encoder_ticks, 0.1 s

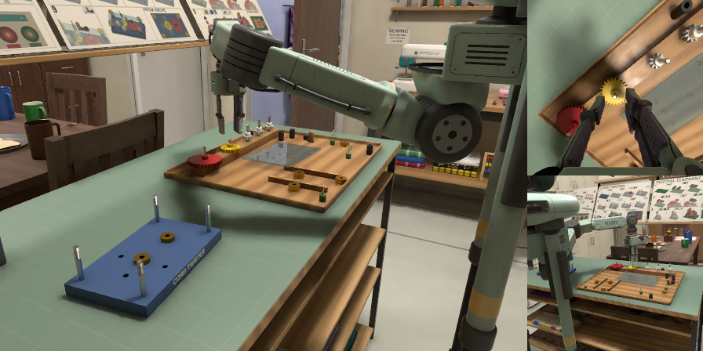R joints -29 109 89 85 71 92 -16, 767 -144 99, 0 0 -100, -64 -77 0, 33. Torso joints 600. Base. Camera 166 795 384, 43 -83 -36, -88 -47 0
1713,3290,3060,3016,2856,3100,1863,33,600,0,0,2048

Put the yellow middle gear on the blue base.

1711,3281,3067,3022,2863,3090,1861,25,600,0,0,2048
